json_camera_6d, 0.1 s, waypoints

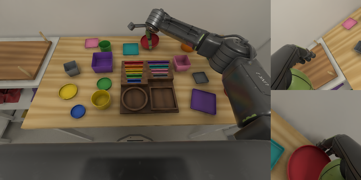R 83 -296 687, 11 38 92, -4 -92 39, 96, tips 15 -15 122, 21 106 124, 4 105 125, -12 101 122, -28 101 104. L -479 -128 275, 0 49 87, 1 87 -49, 96, tips 15 12 123, 21 -106 124, 4 -106 125, -13 -107 122, -28 -104 102. Base. Head -1 61. Camera 506, 0 -49 -87
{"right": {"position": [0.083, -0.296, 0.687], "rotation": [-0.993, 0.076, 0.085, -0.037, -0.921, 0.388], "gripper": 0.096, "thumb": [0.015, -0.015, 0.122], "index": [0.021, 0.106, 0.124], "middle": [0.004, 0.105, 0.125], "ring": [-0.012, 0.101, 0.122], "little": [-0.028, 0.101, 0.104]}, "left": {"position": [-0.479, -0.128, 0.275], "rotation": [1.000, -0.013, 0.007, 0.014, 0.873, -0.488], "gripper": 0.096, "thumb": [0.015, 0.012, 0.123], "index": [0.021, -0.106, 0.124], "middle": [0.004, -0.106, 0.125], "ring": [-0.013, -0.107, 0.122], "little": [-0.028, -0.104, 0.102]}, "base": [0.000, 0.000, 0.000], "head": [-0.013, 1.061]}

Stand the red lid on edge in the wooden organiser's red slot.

{"right": {"position": [0.065, -0.273, 0.657], "rotation": [-0.899, 0.404, 0.168, -0.350, -0.894, 0.279], "gripper": 0.090, "thumb": [0.016, 0.001, 0.126], "index": [0.021, 0.101, 0.125], "middle": [0.004, 0.101, 0.125], "ring": [-0.013, 0.101, 0.121], "little": [-0.028, 0.101, 0.104]}, "left": {"position": [-0.480, -0.128, 0.275], "rotation": [1.000, -0.012, 0.008, 0.014, 0.874, -0.487], "gripper": 0.096, "thumb": [0.015, 0.012, 0.123], "index": [0.021, -0.106, 0.124], "middle": [0.004, -0.106, 0.125], "ring": [-0.013, -0.107, 0.122], "little": [-0.028, -0.104, 0.102]}, "base": [0.000, 0.000, 0.000], "head": [-0.011, 1.060]}
